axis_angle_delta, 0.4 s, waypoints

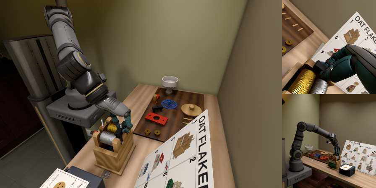R 441 -207 157, 2 4 -100, 100 -7 2, 10, tips 13 25 105, 17 47 106, 4 49 105. Base. Camera 606 -464 453, -31 80 -51, 94 35 -2

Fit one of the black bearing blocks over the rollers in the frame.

position: 0.0 0.0 -0.5; gripper: 0.0; thumb: 0.1 0.5 -0.1; index: 0.0 -0.3 -0.1; middle: 0.0 -0.1 0.0
base: 0.0 0.0 0.0
